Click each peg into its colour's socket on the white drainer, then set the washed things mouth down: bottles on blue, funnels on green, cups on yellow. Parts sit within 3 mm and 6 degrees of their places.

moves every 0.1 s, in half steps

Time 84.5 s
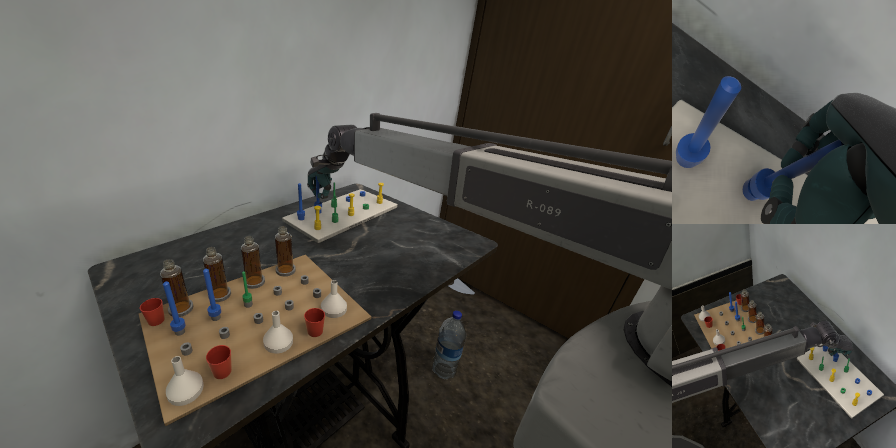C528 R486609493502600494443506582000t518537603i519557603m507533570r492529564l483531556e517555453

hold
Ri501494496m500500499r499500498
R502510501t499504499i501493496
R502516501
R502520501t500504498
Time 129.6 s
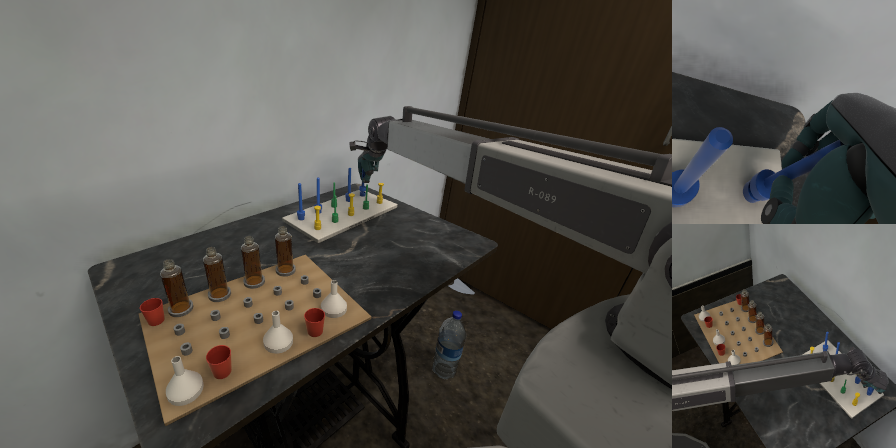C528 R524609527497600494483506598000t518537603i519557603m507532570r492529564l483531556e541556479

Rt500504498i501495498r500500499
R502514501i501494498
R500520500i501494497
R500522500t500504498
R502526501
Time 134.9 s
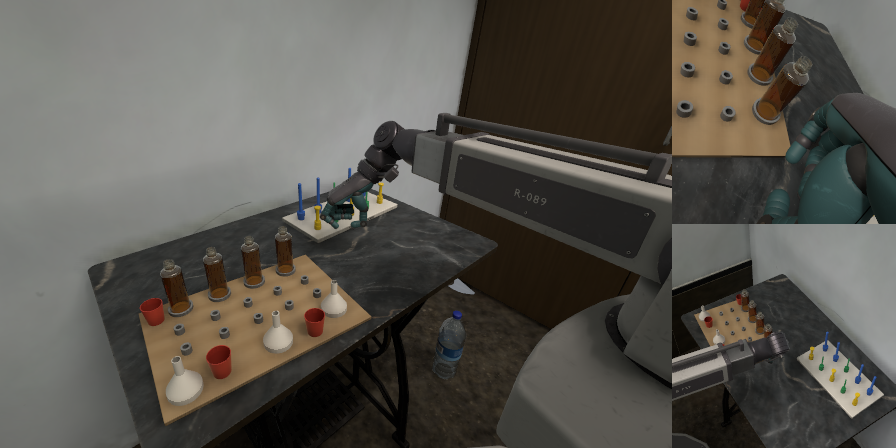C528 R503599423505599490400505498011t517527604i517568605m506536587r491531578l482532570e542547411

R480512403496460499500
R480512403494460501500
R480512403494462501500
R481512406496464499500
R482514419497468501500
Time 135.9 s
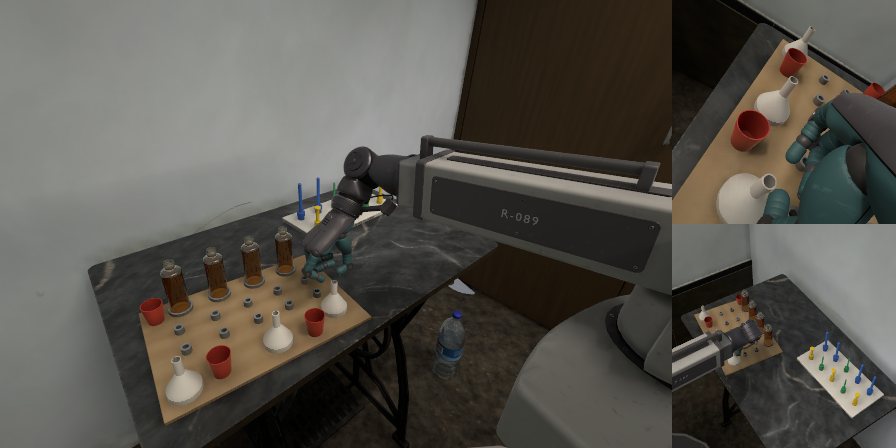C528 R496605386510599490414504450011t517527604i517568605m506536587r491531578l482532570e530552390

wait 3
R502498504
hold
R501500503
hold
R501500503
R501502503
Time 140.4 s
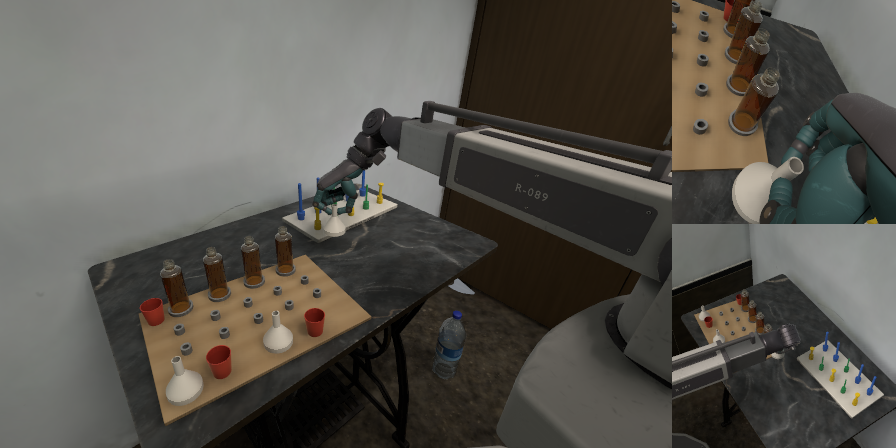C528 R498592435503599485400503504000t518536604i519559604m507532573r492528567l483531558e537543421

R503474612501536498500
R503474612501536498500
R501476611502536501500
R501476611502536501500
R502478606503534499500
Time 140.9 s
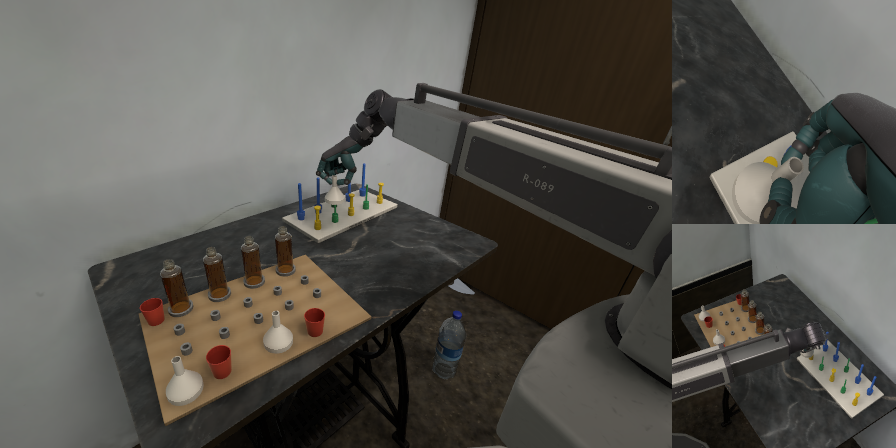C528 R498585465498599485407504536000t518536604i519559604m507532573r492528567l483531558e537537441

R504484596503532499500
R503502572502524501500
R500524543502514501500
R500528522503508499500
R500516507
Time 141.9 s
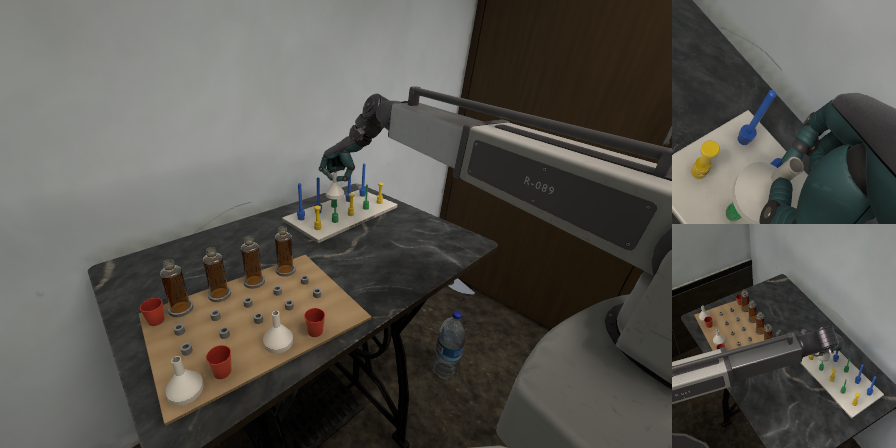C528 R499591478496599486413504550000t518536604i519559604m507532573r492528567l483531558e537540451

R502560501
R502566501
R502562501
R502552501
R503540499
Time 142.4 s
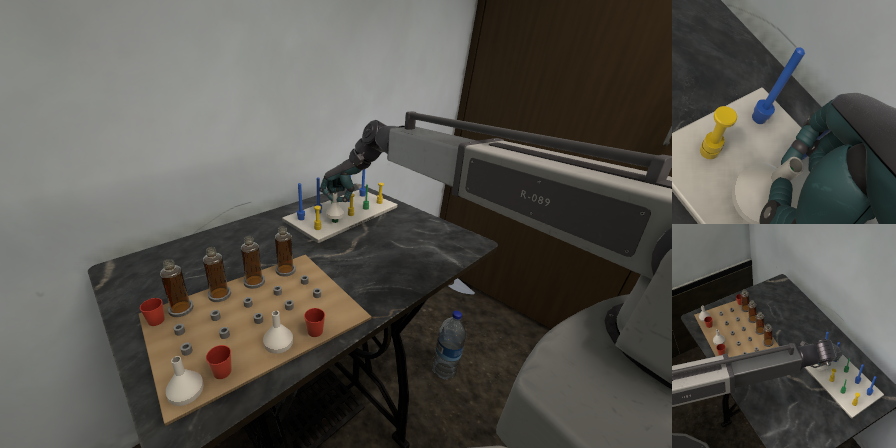C528 R499607478495599486413503550000t518536604i519559604m507532573r492528567l483531558e537554452

R503532499
R500518500
hold
hold
hold
R501500503499500502500
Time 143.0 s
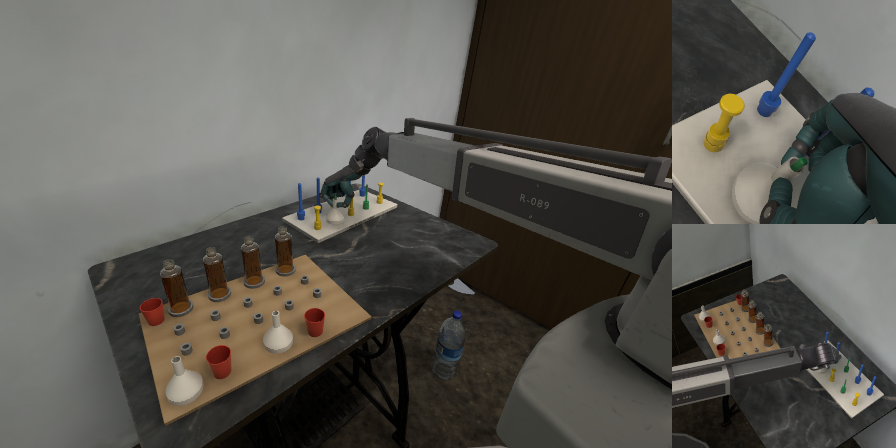C528 R499610478495599486413503550000t518536604i519559604m507532573r492528567l483531558e537558452

R501502503
R501506503497500501500
R501508503t500501499i501496497
Rt500501500i500498499
Rt500499500i500501500r500500499
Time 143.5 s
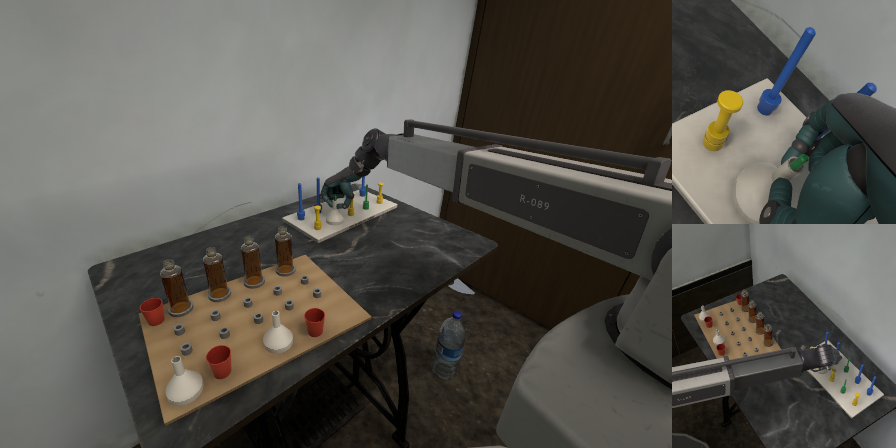C528 R499611478495599484413503550000t518535604i519559604m507532573r492528567l483531558e537559453

Rr500500499
Rt500499499i500501500r499500500
Rt500499500i500501500r499500500
Rt500496500i499503500r501500500
Rt499492501i498507501m500501504r500501503l500500502
Ri499507501m500502508r500501506l500499505
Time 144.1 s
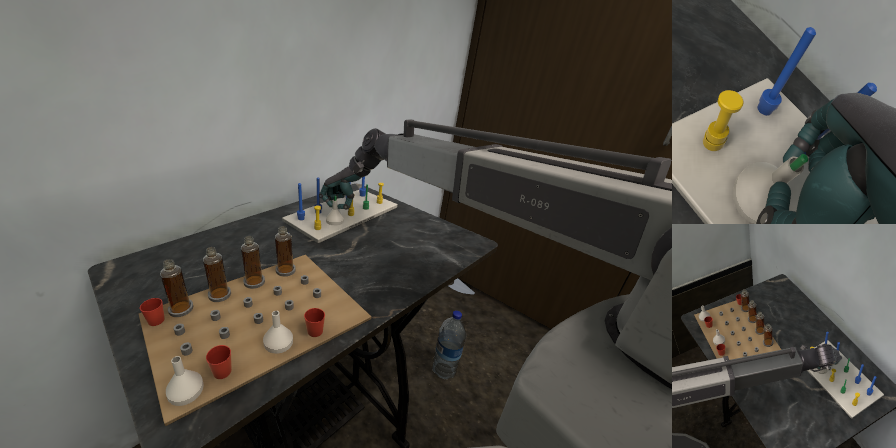C528 R499611478495599484413503550003t518530604i518564605m507532574r492529568l483530559e537559453

Rt500496500m500501505r499501506l499501508
Ri500502500m500501503r499502506l499501506
Rm500502507r500501503
Rt500501500m500503507r500501503l500501502
Rr500501502l500501504
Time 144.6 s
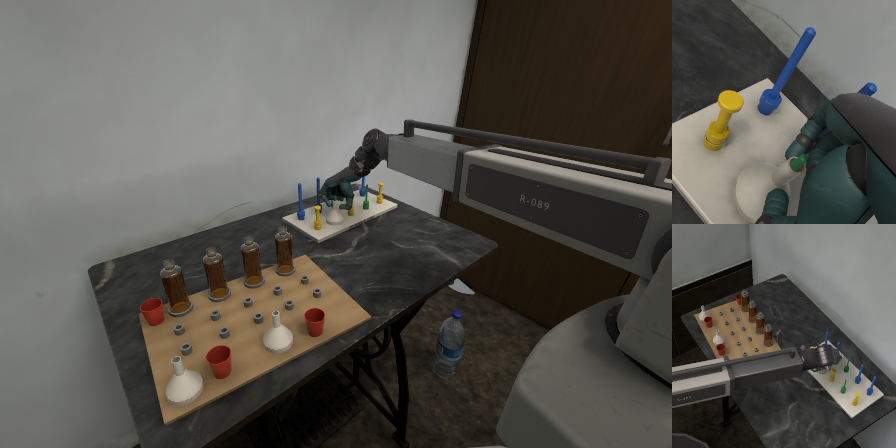C528 R499611478495599484413503550011t518527604i518569605m507535585r491530576l482531567e537559453

Rl500501504
hold
hold
R503488502
R504472505
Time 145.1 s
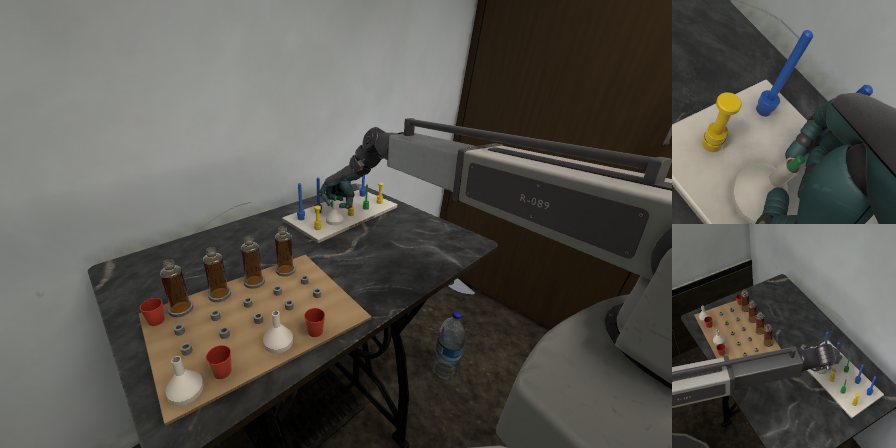C528 R499610479495599484413503550011t518527604i518569605m507536586r491532578l482532570e538558453

R501444498
R497426483500496500500
R488442449500488500500
R481470420500480500500
R477488404500476500500
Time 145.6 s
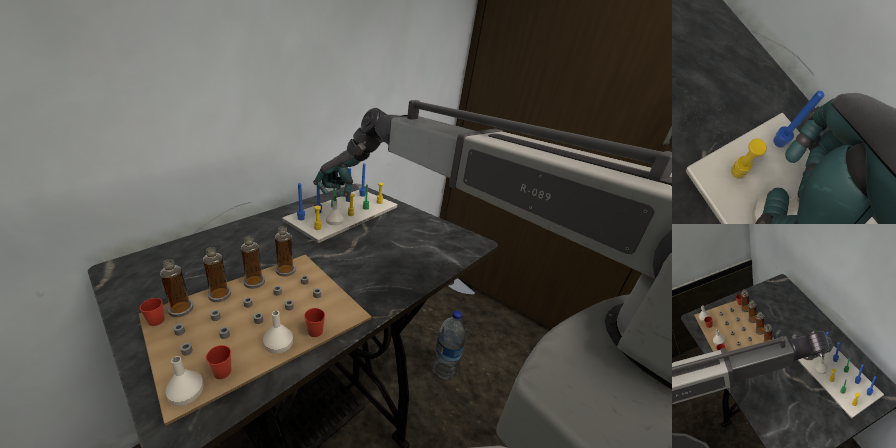C528 R496597466497599485409503541011t518527604i518569605m507536586r491532578l482532570e536546445

R475494400500476500500
R477496401500476500500
R477498401499474502500
R475498400497474501500
R477498401498476499500
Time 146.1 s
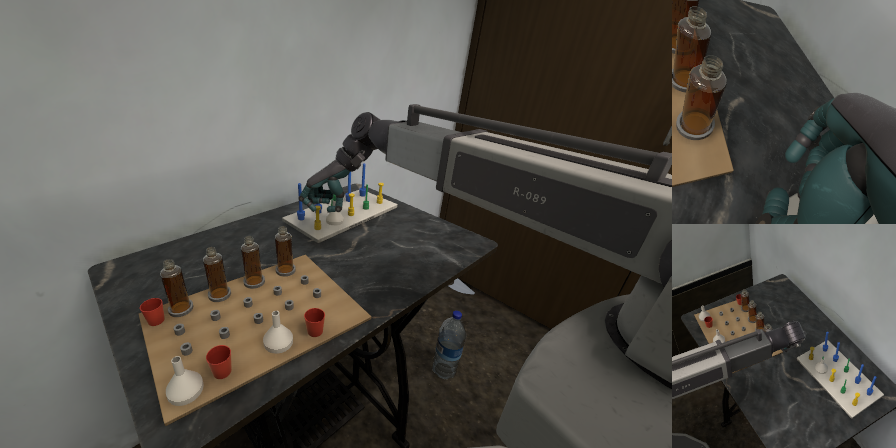C528 R489596438500599485402503518011t518527604i518569605m507536586r491532578l482532570e531545425

R477498401500476500500
R477498401499476502500
R475500403497476501500
R475502403498476499500
R475508403500474500500
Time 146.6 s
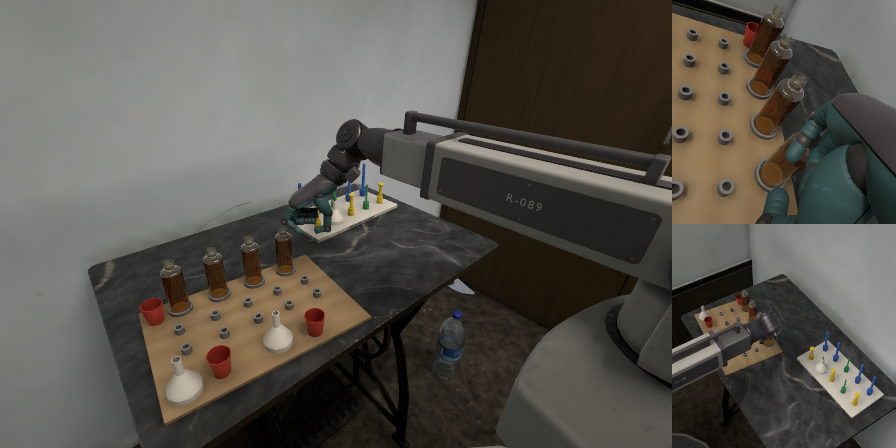C528 R483596411504599486400504496011t518527604i518569605m507536586r491532578l482532570e525545406

R477512401499476502500
R477516401497476501500
R475516403500476500500
R477516404500476500500
R477516404498476499500
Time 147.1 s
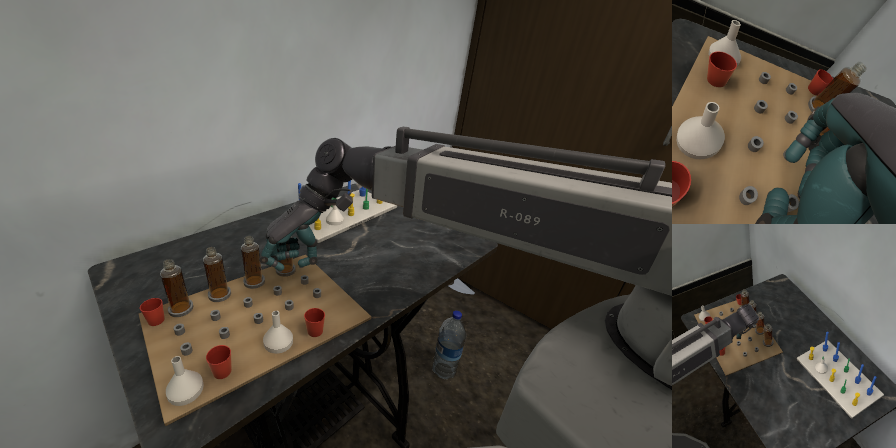C528 R476600384507599488404504473011t518527604i518569605m507536586r491532578l482532570e518548387

R478516406497476501500
R479516415499480502500
R483518431499484502500
R487518451500486500500
R493512474
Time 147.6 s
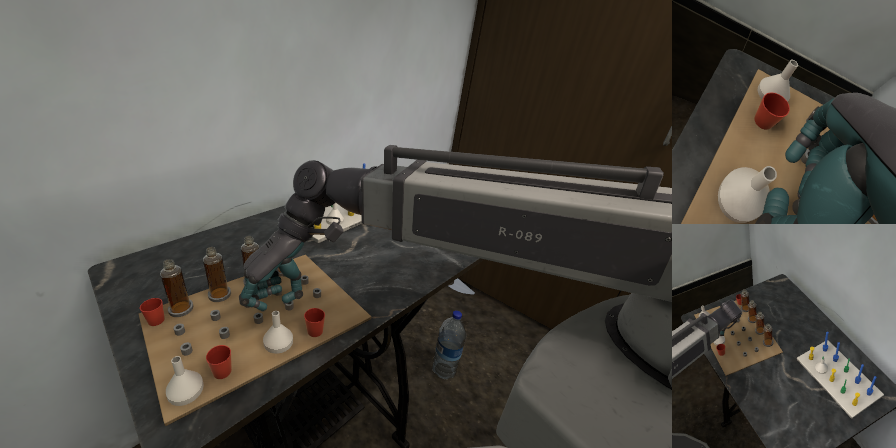C528 R471605364509599490409504458011t518527604i518569605m507536586r491532578l482532570e512552372

R498504492
R502500501497500501500
hold
hold
R499518502
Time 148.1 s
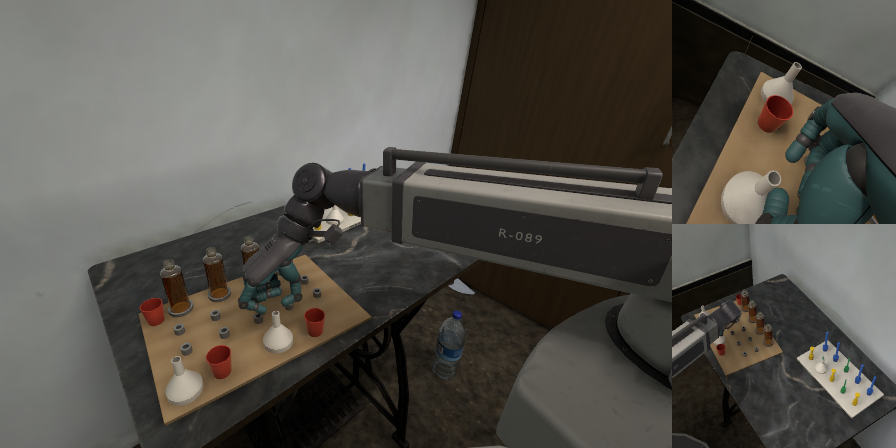C528 R471605364509599489409504458011t518527604i518569605m507536586r491532578l482532570e512553372

R500538500
R502540497
R504528498
R503514499
R502504501
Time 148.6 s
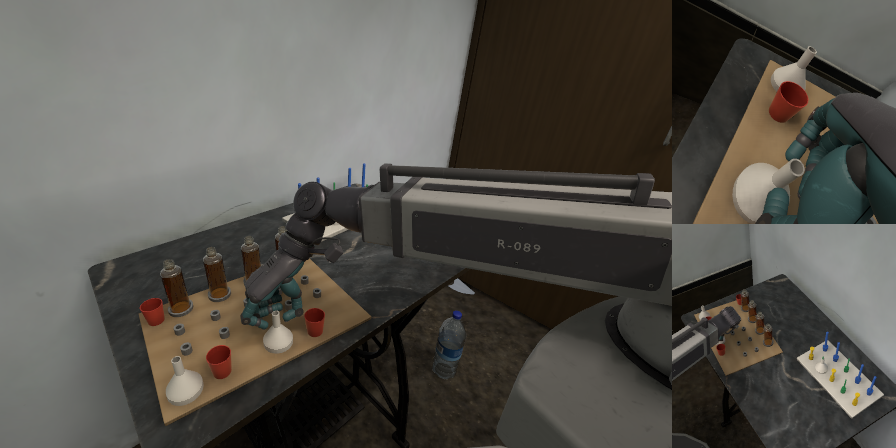C528 R471613363509599489409504458011t518527604i518569605m507536586r491532578l482532570e512559371

hold
Rt500503500i500497500
Rt500505500i500495500
hold
Ri501495499
Ri501495499
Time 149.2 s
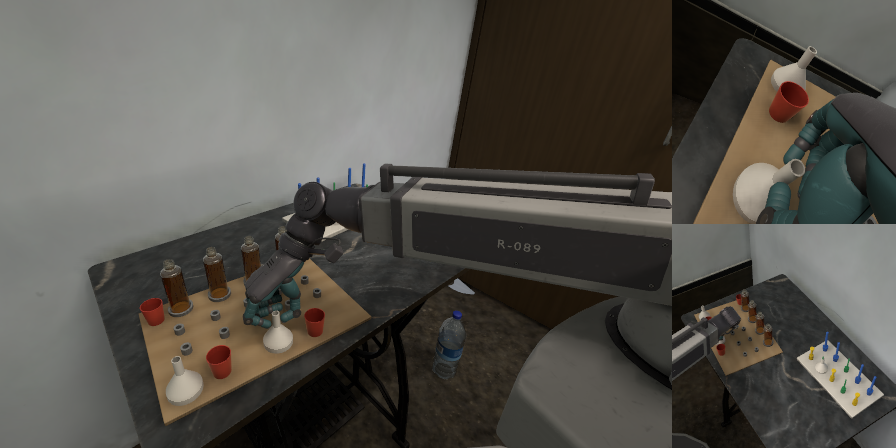C528 R472613363509599489409504458003t518532604i518563605m507536586r491532578l482532570e512559371

Rt500501500i501495499
Rt500502500i501495499
Rt500503500i501495499
Rt500500499i500499499
Rt500502498i500498498m500499499r500499498l501500499
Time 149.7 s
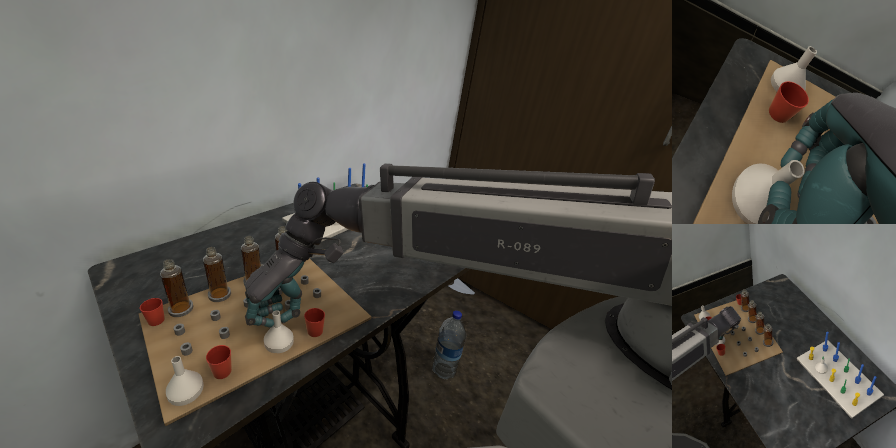C528 R472613363509599489409504458000t517533604i519558604m507536586r491532578l482532570e512559371

Rt500503497i500497497m500498496r500499496l501499496
Rt500504498i500496498l502499496
Rm500498496r500499496l501499496
Rm500498496r500499496l501499496
Rm500498496r500499496l501499496
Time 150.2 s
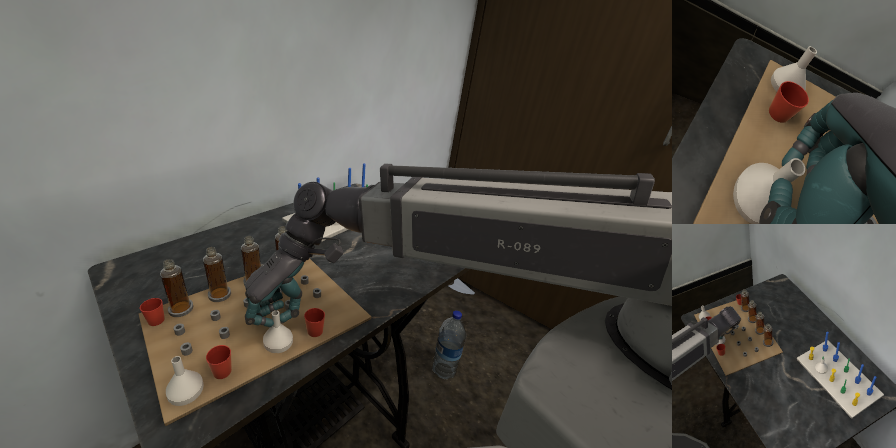C528 R472613363509599489409504458000t518535604i519559604m507533581r492530573l483530563e512559371

Rm500499496r500499496l501500497
Rm500499496r500499496l501500498
R501488503
R501466506500502500500m500500496r500499496l500501499
R505450522500508500500
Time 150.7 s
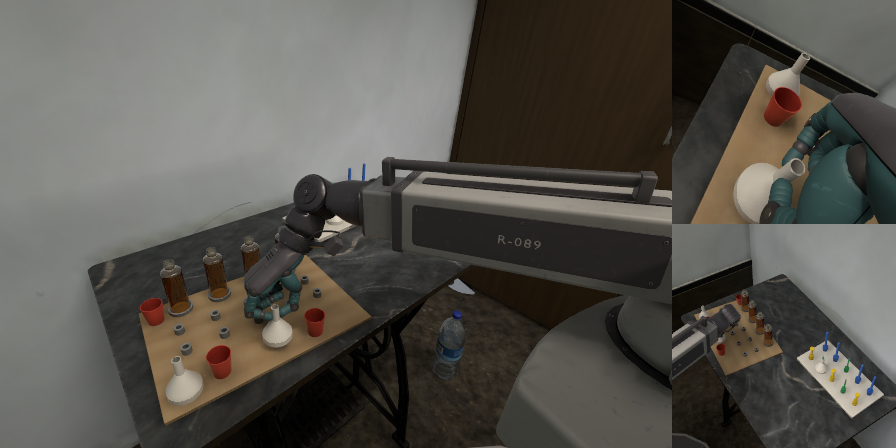C528 R472608364509599489409504459000t518535604i519559604m507533575r492529569l483531560e512556371

R509446544500518500500
R512450565500528500500
R515458579500536500500
R517464583500538500500
R516466585500536500500
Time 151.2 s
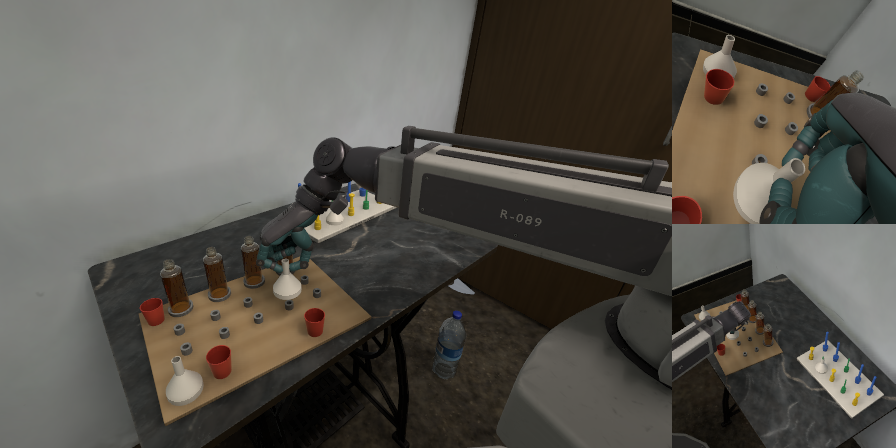C528 R475596382505599486401503487000t518535604i519559604m507533574r492528568l483531559e519546380

R516466585500536500500
R516466585500538500500
R518464586500538500500
R518464586501536498500
R518468586503536499500
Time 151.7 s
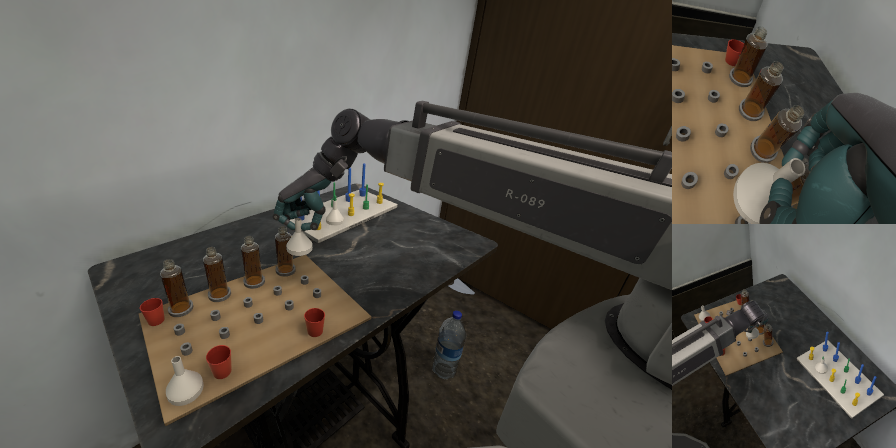C528 R479587405501599485402504521000t518535604i519559604m507533574r492528568l483531559e524539392

R516472585502538501500
R516478585500538500500
R517486583501536498500
R516492585503538499500
R516496585502538501500
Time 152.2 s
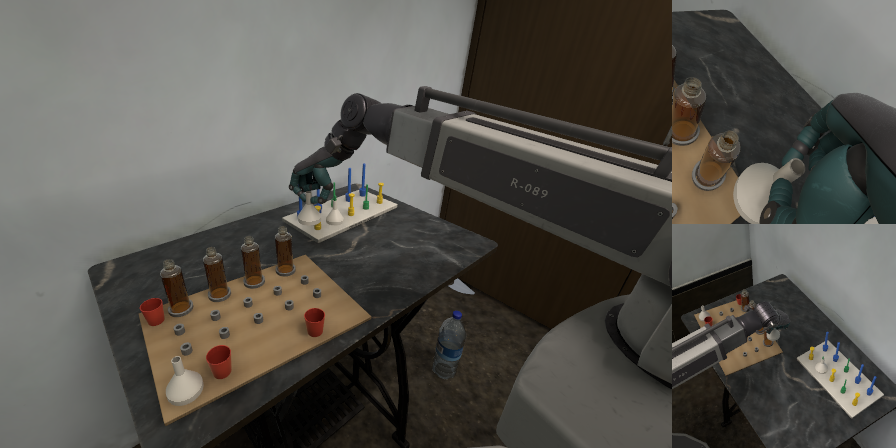C528 R484582428495599486416504553000t518535604i519559604m507533574r492528568l483531559e527534402

R516496585500538500500
R517496583501536498500
R516494585503538499500
R516494585502538501500
R516494585500538500500
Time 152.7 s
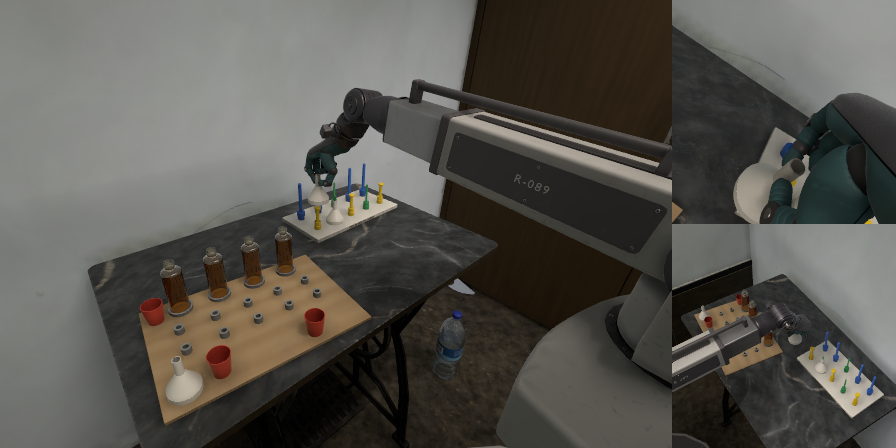C528 R488580450490599488439504579000t518535604i519559604m507533574r492528568l483531559e528533415

R516494585501536498500
R516496585501536498500
R517496583501538498500
R516494582503538499500
R516494582503538499500
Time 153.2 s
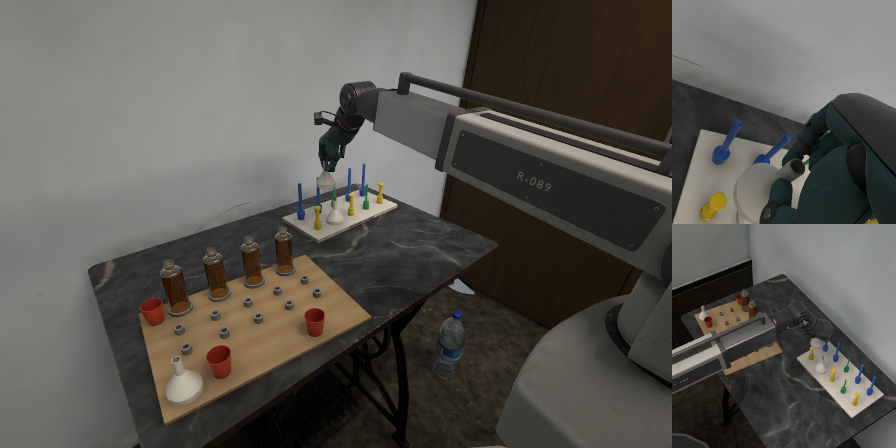C528 R492578472487599492469504595000t518535604i519559604m507533574r492528568l483531559e525531429

R516494585500538500500
R516496585500538500500
R514500584501538498500
R514506584503536499500
R514518576503534499500
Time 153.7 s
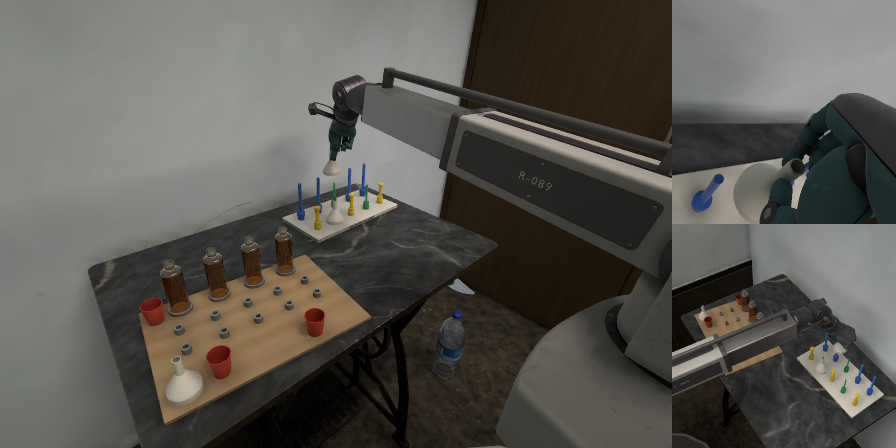C528 R497578495485599497503504600000t518535604i519559604m507533574r492528568l483531559e520530445

R514530566500530500500
R509540549500522500500
R504542527501512498500
R502532511
R502516504
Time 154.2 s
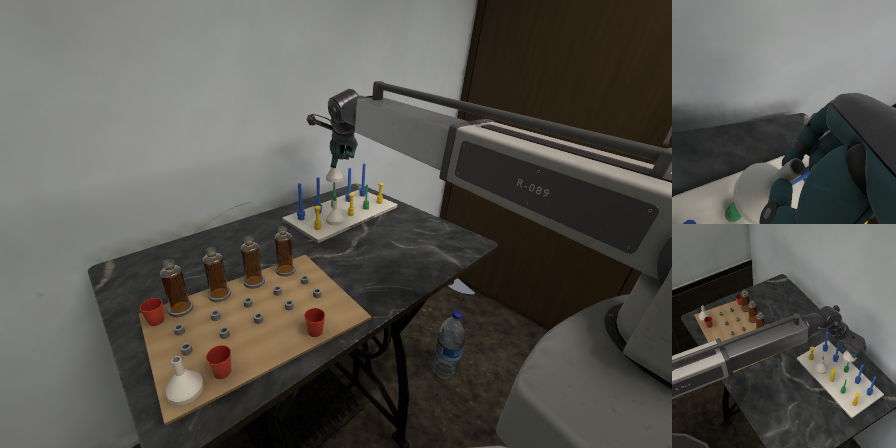C528 R498588504486599499517504598000t518535604i519559604m507533574r492528568l483531559e517538455

hold
hold
Rt500502499i501495497m500500499r500501498l501500500
R500510500
R500530500501500503500
R500552500r500500497
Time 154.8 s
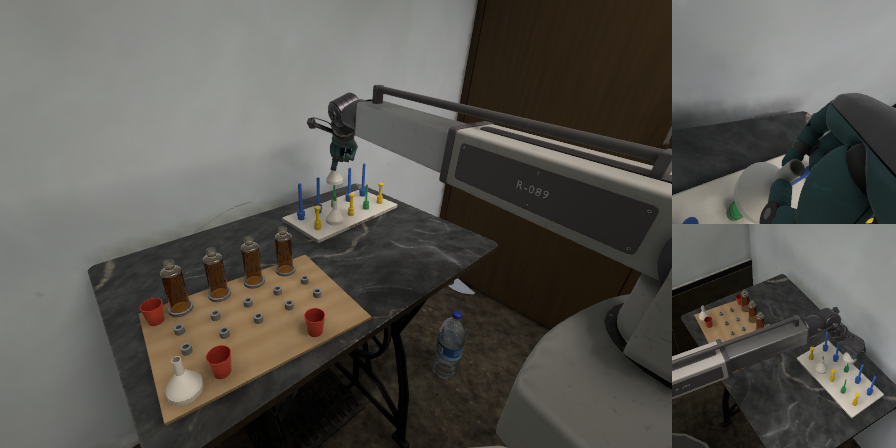C528 R498591504485599499517503598000t518535604i519558604m507533573r492529567l484531559e517541454

R500566500501500503500
R500566500
R502556501
R502546501
R502536501
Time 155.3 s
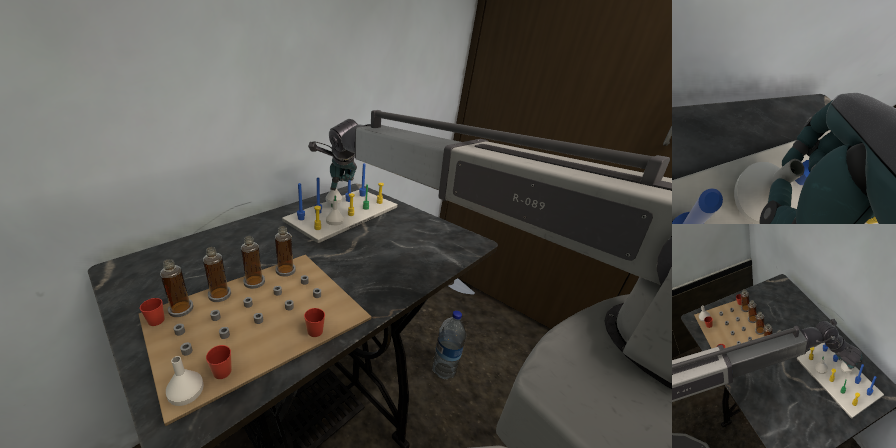C528 R498607504484599499517503598000t518535604i519558604m507533573r492529566l484531558e518555454

R502524501
R502510501
hold
R500500500
hold
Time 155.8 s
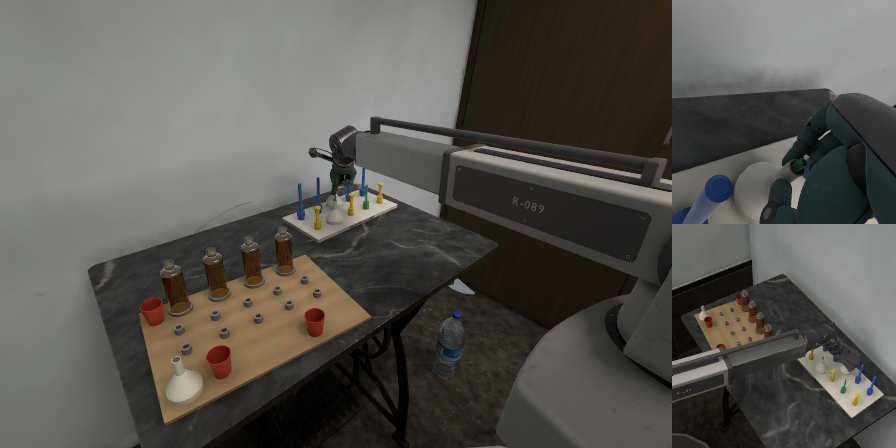C528 R498610504484599499517503598000t518535604i519558604m507533573r492529566l484531558e518558454

hold
R502500501497500501500
R503502502493500503500
R503504502
R502508501i501496498
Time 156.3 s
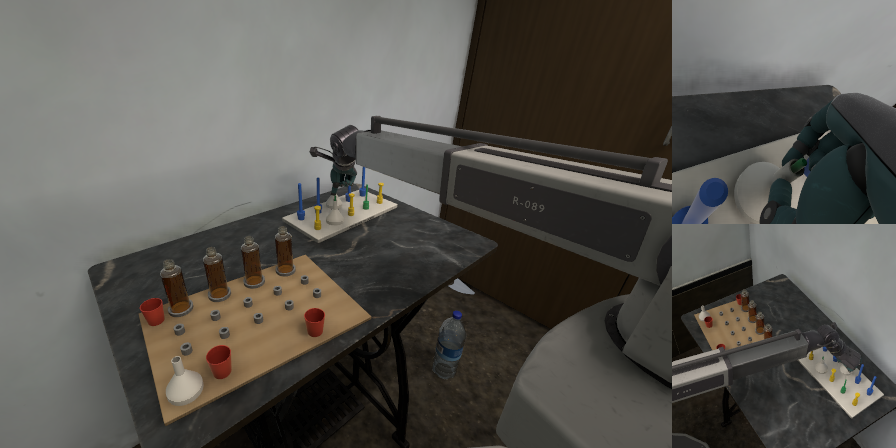C528 R498610504483598497517506598000t518535604i519559604m507533573r492529566l484531558e518557455

Rt500501499i500499499r500500499
Rt500499500i500501500r500500501l501500500
Rr499500500l500500499
Rt500498500r500500499l499500500
Ri500501500r500500499l500500501
Rt500497500i499503501l500500501
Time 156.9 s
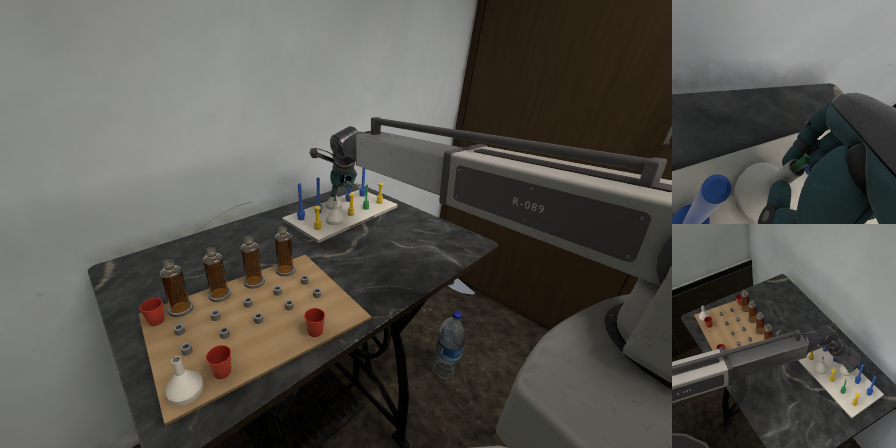C528 R498611504483598497517506598000t518533605i519560604m507533573r492529567l483531558e518558455

Rt500493501i499507501m500501503r500500503l500500502
Rt500494500i499507501m500500506r500500505l500499506
Rm500501505r500500505l500501508
Rm499503508l500501505
Rm499503508r499501503l500501503
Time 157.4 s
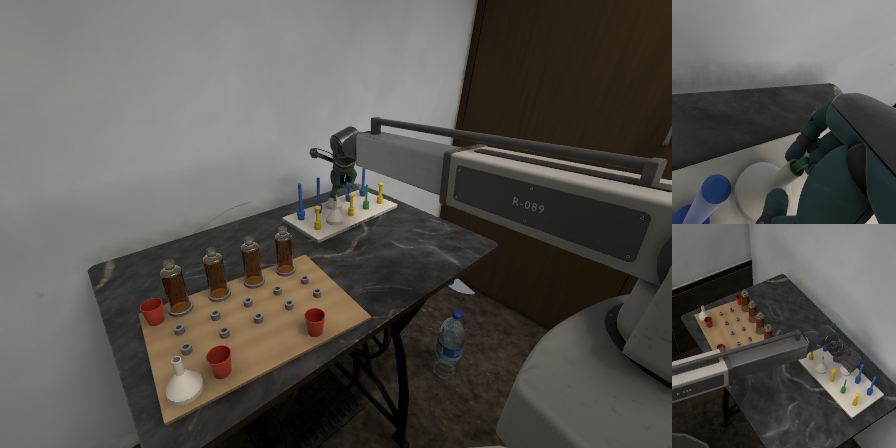C528 R498611504483598497517506598010t518527605i518568605m507534579r492529572l483531565e518558455

Rr499501503l500501502
Rm500501504l500501502
Rr500501503l500501502
R502498501r500501502l500501502
Rr500501502l500500502
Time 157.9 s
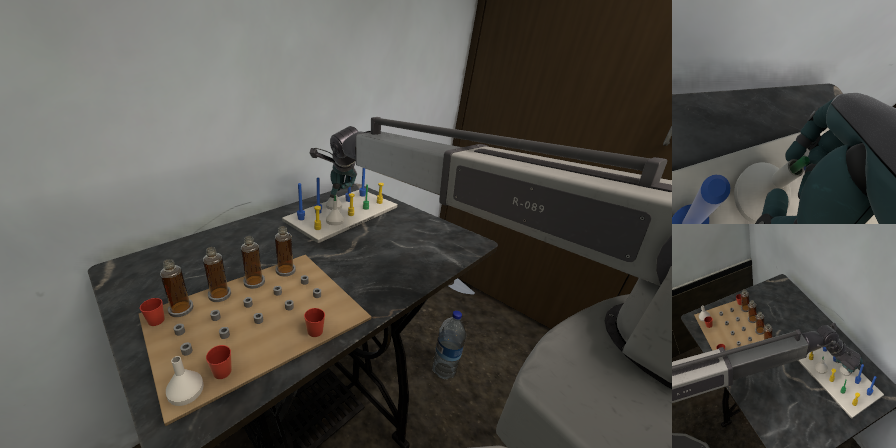C528 R498611504483598497517506598011t518527604i518568605m506536586r491531577l482533568e518558455

Rl500500503
hold
R502498501
R503488502
R506474499
R501444491
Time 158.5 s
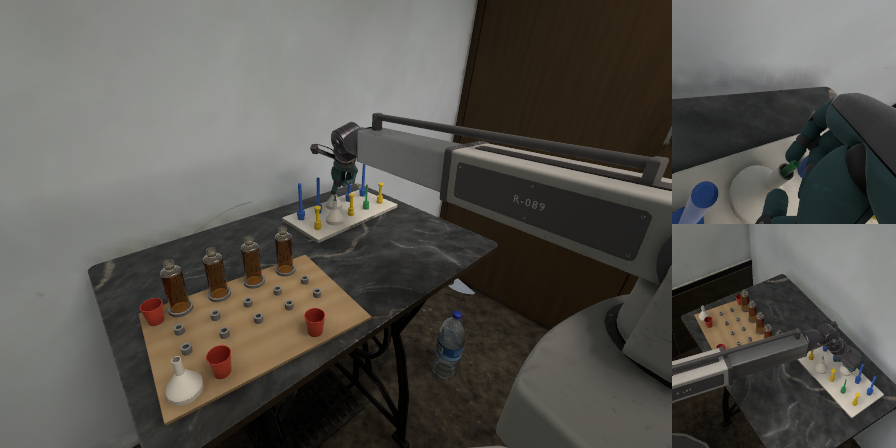C528 R499607503483598497517506598011t518527604i518568605m506536586r491531578l482532570e519556455

R494422480498496499500
R482436447498488499500
R471462416500482500500
R464480402500480500500
R463488399500480500500
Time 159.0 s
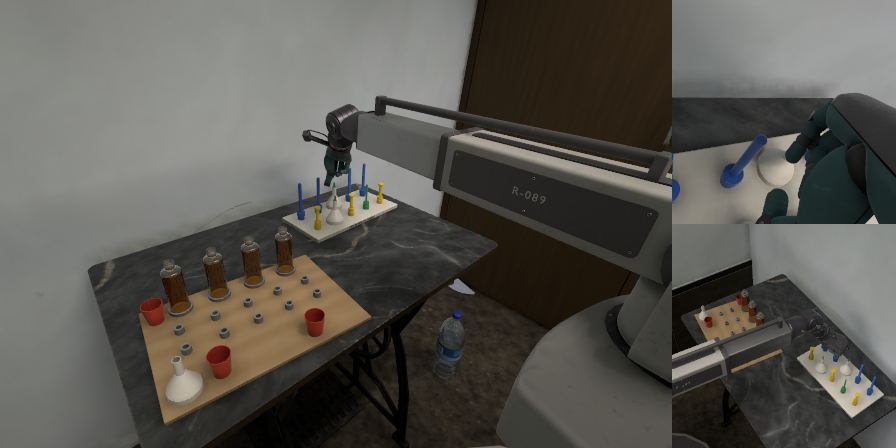C528 R492594484484599495504506600011t518527604i518568605m506536586r491531578l482532570e517544441

R462490398500480500500
R463492397500478500500
R463494399500478500500
R463494399500480500500
R462492398499480502500
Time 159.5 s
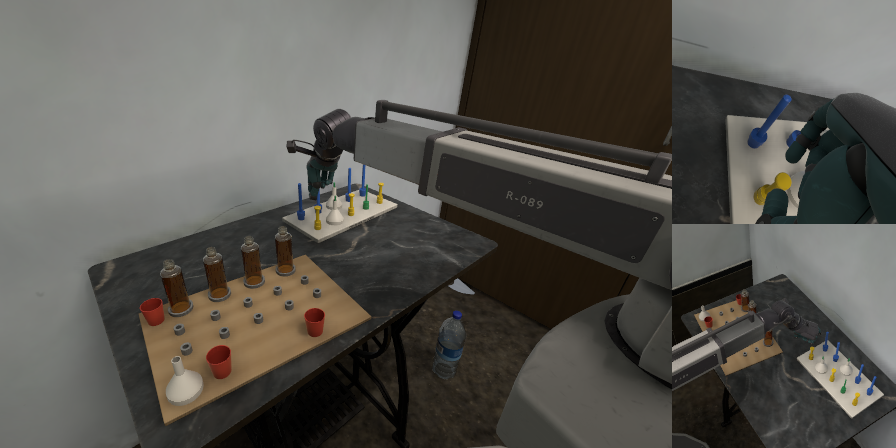C528 R481592456486599493485504599011t518527604i518568605m506536586r491531578l482532570e513542416

R463494399497478501500
R463494399498478499500
R463494399500480500500
R463494399499480502500
R463496399499478502500
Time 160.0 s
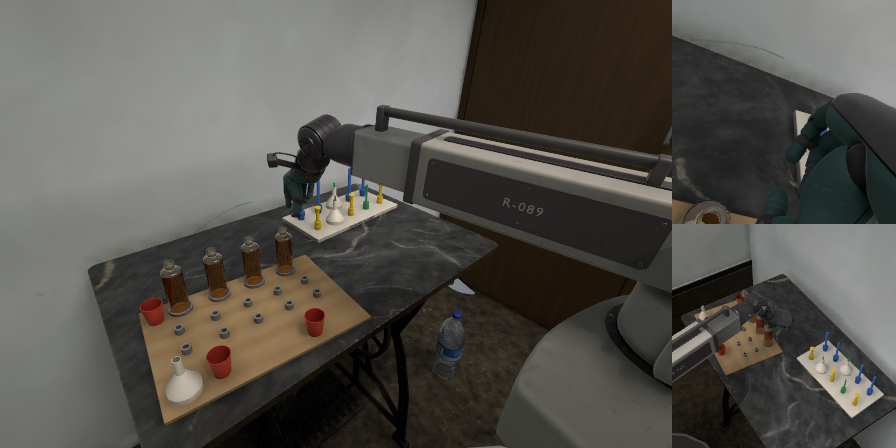C528 R471590428487599491466504594011t518527604i518568605m506536586r491531578l482532570e510541394

R463500399498478499500
R463504399498480499500
R463508399499480502500
R463510399499478502500
R462514401498478499500
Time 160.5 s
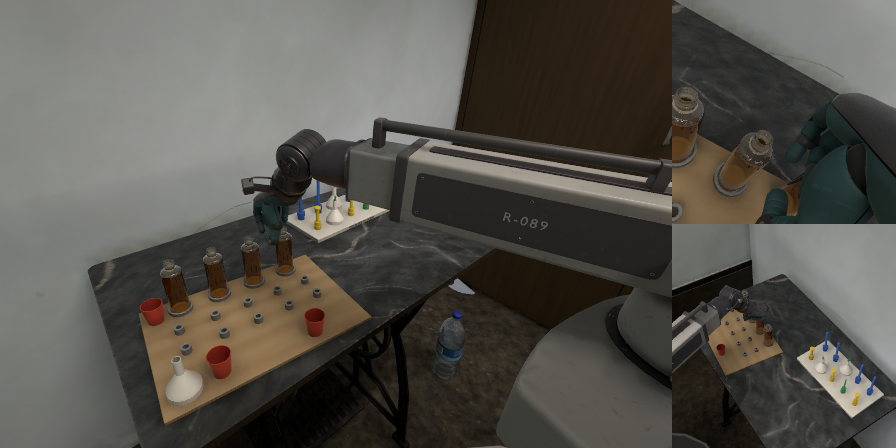C528 R461592400490599489448504585011t518527604i518568605m506536586r491531578l482532570e506542373

R462516401498480499500
R462518401499480502500
R462520401499478502500
R462522401499478502500
R464520402499480502500
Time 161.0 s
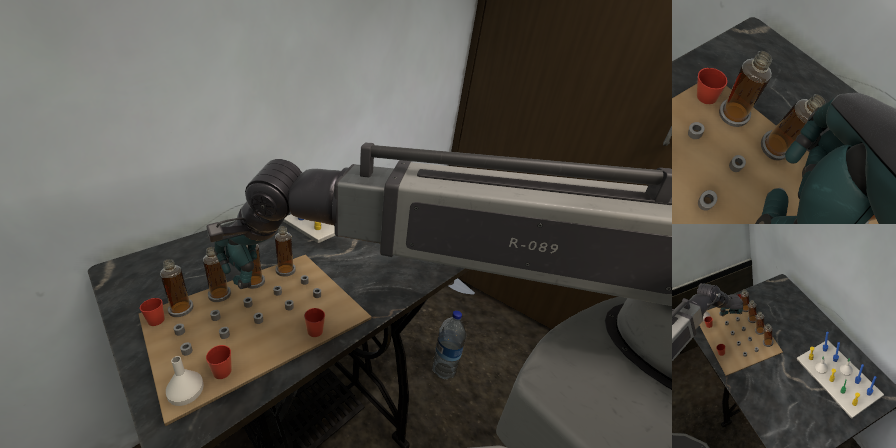C528 R450598372492599488433503574011t518527604i518568605m506536586r491531578l482532570e500546354

R464520402498480499500
R464520402498480499500
R464520405499480502500
R467520411499480502500
R472518426500484500500
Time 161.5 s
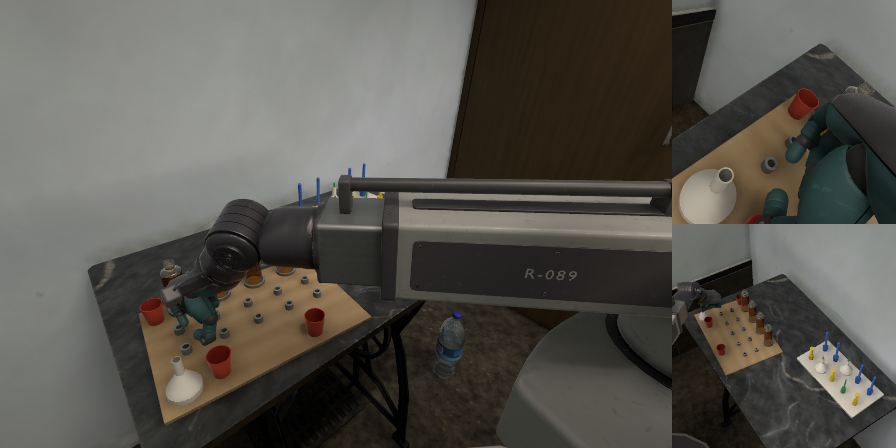C528 R441603346494599487420503560011t518527604i518568605m506536586r491531578l482532570e494551336

R479516445498488499500
R487510472
R497504493499498502500
R501500503
hold
